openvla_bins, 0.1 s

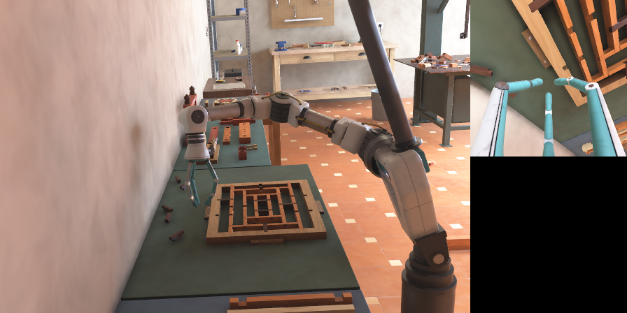R -120 156 1674, 6 100 7, 45 4 -89, 30, tips 0 -22 200, 18 11 199, -19 11 200. Base. Camera 710, -6 -95 -29

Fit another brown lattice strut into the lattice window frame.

121 132 116 133 116 126 45 128 128 128 128 128 128 128 128 128 128 128 128
